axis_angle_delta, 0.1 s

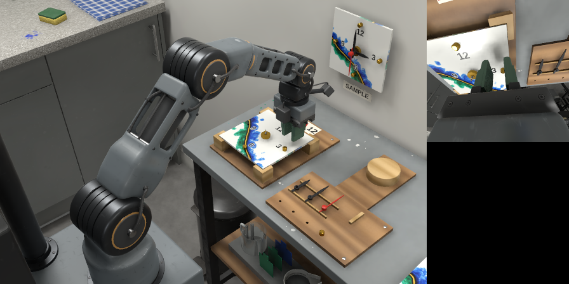R 608 49 936, 1 0 -100, -5 -100 0, 24. Camera -171 -634 1747, 47 62 -63, 76 -64 -6

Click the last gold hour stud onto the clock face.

position: -4.0 -6.0 -0.5; rotation: -0.42 0.91 -0.08 0.2
